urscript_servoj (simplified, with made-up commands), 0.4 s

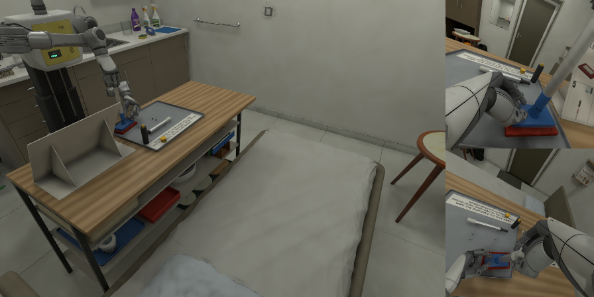R joints 92 42 -84 123 73 -88 120, 550 -17 1100, -25 9 -96, 91 -31 -26, 16, tips 16 34 134, 26 67 135, 6 66 134, -11 63 131. L joints -2 13 -35 112 -1 -39 79, 541 27 872, 25 -78 -57, -95 -30 -1, 10, tips 16 -38 134, 26 -63 135, 7 -63 135, -11 -43 71. Torso joints 810. Base. Camera 1727 -875 1630, -41 70 -58, 86 51 0
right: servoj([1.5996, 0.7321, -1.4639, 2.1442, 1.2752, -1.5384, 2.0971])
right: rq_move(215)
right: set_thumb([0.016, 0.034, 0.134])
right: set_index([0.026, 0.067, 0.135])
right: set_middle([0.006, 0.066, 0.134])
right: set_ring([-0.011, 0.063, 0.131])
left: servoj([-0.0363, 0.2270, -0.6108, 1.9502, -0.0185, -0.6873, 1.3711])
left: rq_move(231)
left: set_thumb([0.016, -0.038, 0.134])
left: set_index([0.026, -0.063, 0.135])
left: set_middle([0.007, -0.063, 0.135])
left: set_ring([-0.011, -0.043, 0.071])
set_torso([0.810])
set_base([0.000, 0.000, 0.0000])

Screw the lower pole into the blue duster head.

right: servoj([1.6302, 0.6394, -1.4405, 2.0489, 1.4880, -1.7341, 2.7118])
right: rq_move(212)
right: set_thumb([0.016, 0.033, 0.134])
right: set_index([0.026, 0.069, 0.135])
right: set_middle([0.006, 0.067, 0.134])
right: set_ring([-0.011, 0.064, 0.131])
left: servoj([-0.0337, 0.2245, -0.6112, 1.9262, -0.0103, -0.6840, 1.3707])
left: rq_move(213)
left: set_thumb([0.016, -0.037, 0.134])
left: set_index([0.025, -0.064, 0.136])
left: set_middle([0.005, -0.078, 0.141])
left: set_ring([-0.011, -0.043, 0.072])
set_base([0.000, 0.000, 0.0001])
